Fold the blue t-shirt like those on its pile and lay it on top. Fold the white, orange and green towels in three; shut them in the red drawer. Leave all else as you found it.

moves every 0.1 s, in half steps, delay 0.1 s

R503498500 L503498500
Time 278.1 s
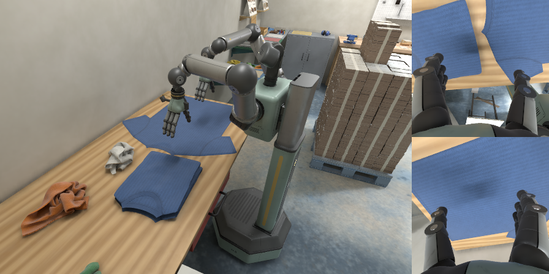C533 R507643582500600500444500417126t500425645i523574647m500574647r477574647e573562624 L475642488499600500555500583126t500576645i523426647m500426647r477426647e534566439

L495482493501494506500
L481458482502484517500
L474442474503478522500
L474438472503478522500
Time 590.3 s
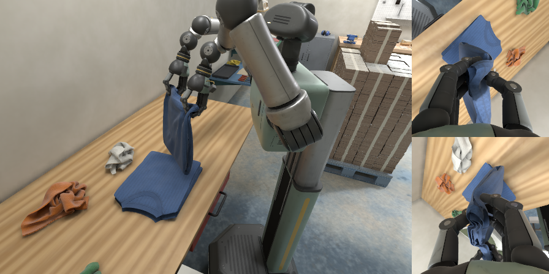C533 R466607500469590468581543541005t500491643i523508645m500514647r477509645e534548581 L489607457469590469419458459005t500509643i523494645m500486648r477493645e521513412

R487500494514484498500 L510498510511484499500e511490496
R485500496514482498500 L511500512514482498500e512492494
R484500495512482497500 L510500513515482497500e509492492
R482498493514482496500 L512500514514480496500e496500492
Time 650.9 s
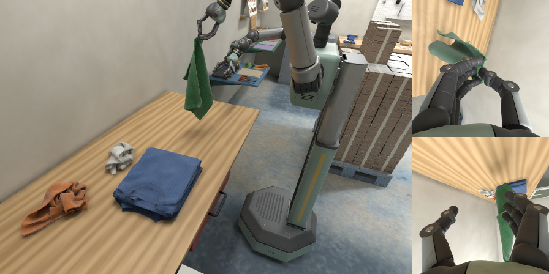C533 R528621617438562451563502423086t500447645i523552647m500551646r477551647e642570685 L498552544442581505420442516001t500505643i523496644m500486647r477496644e571508476

hold
hold
hold
hold
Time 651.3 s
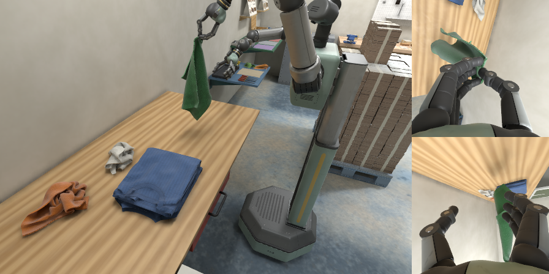C533 R528621617438562451563502423086t500447645i523552647m500551646r477551647e642570685 L498552544442581505420442516001t500505643i523496644m500486647r477496644e571508476

hold
hold
hold
hold
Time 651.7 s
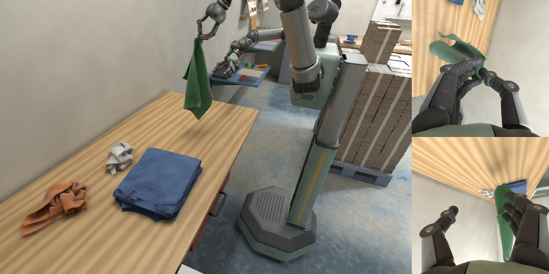C533 R528621617438562451563502423086t500447645i523552647m500551646r477551647e642570685 L498552544442581505420442516001t500505643i523496644m500486647r477496644e571508476

hold
hold
hold
hold
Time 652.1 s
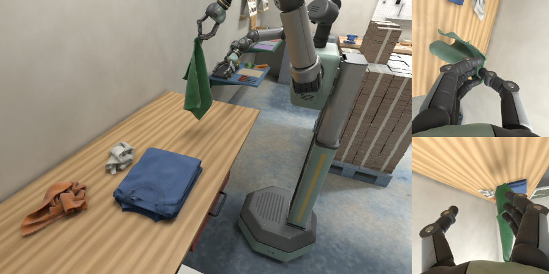C533 R528621617438562451563502423086t500447645i523552647m500551646r477551647e642570685 L498552544442581505420442516001t500505643i523496644m500486647r477496644e571508476

hold
hold
hold
hold
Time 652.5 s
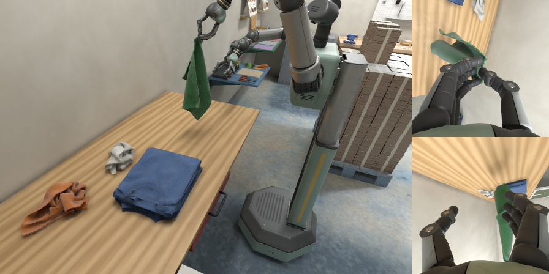C533 R528621617438562451563502423086t500447645i523552647m500551646r477551647e642570685 L498552544442581505420442516001t500505643i523496644m500486647r477496644e571508476

hold
hold
hold
hold
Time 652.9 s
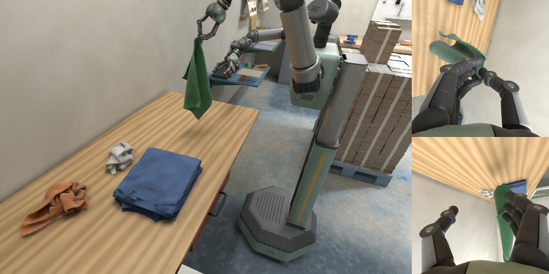C533 R528621617438562451563502423086t500447645i523552647m500551646r477551647e642570685 L498552544442581505420442516001t500505643i523496644m500486647r477496644e571508476

hold
hold
hold
hold
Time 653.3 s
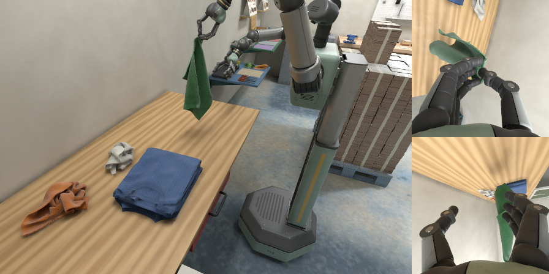C533 R528621617438562451563502423086t500447645i523552647m500551646r477551647e642570685 L498552544442581505420442516001t500505643i523496644m500486647r477496644e571508476

hold
hold
hold
hold
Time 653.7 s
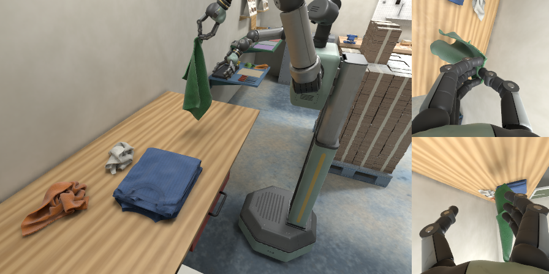C533 R528621617438562451563502423086t500447645i523552647m500551646r477551647e642570685 L498552544442581505420442516001t500505643i523496644m500486647r477496644e571508476

hold
hold
hold
hold
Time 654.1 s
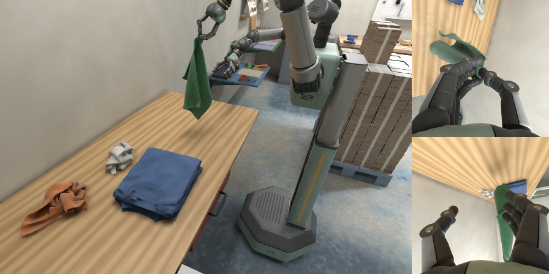C533 R528621617438562451563502423086t500447645i523552647m500551646r477551647e642570685 L498552544442581505420442516001t500505643i523496644m500486647r477496644e571508476

hold
R500494490499502502500 L500498497510488497500e504496508
R501490480 L496498499517476495500e507494513
R500488477499502502500 L494498501521472493500
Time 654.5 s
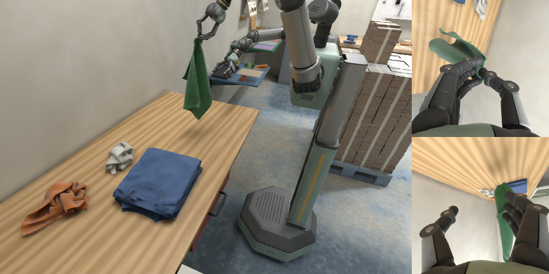C533 R528620616438561451563502422086t500447645i523552647m500551646r477551647e642570685 L498552544443582505418443508001t500505643i523496644m500486647r477496644e572508476

R500486477498504503500 L497498500521470493500
R500488477 L494498498521470493500
R500488477498502503500 L494498501521472493500e500498510
R500486477496504502500 L494500501521472493500e507494511
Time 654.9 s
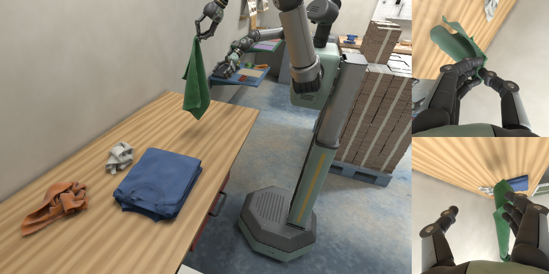C533 R528618611436559451561502421086t500447645i523552647m500551646r477551647e640570684 L496552545446584506417448481001t500505643i523496644m500486647r477496644e570508478

R503488477 L497498500519472495500
R503488477499502502500 L496498499519472495500
R500488477498504503500 L493498499521472493500
R500488477 L493500499521472493500
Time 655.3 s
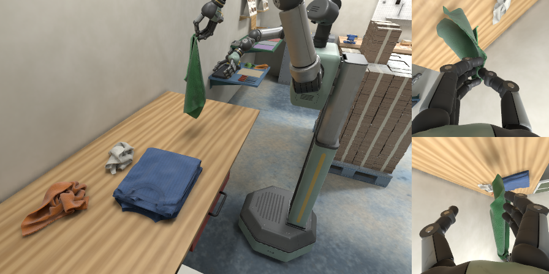C533 R528615607434557452559501419086t500447645i523552647m500551646r477551647e639569684 L495552546449586507421457456001t500505643i523496644m500486647r477496644e571507479

R502488476499502502500 L494498501519472495500
R503486477498502503500 L496498499519470495500
R504486475498502503500 L496498499519470495500e500500510
R504488475499502502500 L496498502518470497500e509494515
